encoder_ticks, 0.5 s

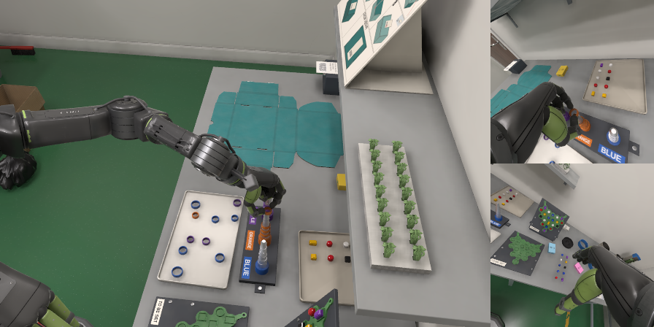R joints 120 36 -81 109 -94 96 -107, 444 -103 334, 0 0 -100, 100 0 0, 96, tips 15 -12 123, 21 106 124, 4 106 125, -13 107 122, -28 104 102. L joints 76 45 -65 78 40 -86 87, 646 359 130, 21 -13 -97, -57 -82 -1, 7, tips 18 -30 107, 19 -61 108, 7 -44 69, -10 -41 61, -21 -40 55. Torso joints 348. Base. Camera 787 -288 913, -21 69 -69, 95 30 1
3413,2459,1123,3291,979,3143,825,96,15,-12,123,21,106,124,4,106,125,-13,107,122,-28,104,102,2913,2557,1311,2932,2508,1073,3036,7,18,-30,107,19,-61,108,7,-44,69,-10,-41,61,-21,-40,55,348,0,0,2048

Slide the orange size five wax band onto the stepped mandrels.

3413,2459,1123,3291,979,3143,825,96,15,-12,123,21,106,124,4,106,125,-13,107,122,-28,104,102,2896,2562,1308,2942,2494,1085,3048,4,18,-31,105,19,-58,107,7,-44,69,-10,-41,61,-21,-40,55,348,0,0,2048
